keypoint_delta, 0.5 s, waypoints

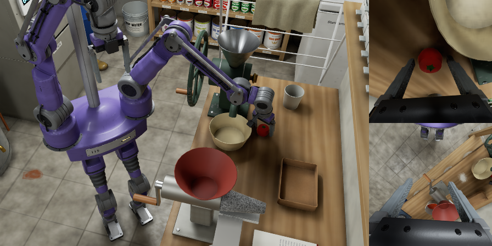R -207 671 817, 0 100 0, 86 0 51, 80. L 352 1164 1037, 18 96 20, -75 0 66, 72. Camera 1193, 0 74 68, 100 0 0

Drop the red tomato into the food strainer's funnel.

R500500500 L501508502518501484482501516
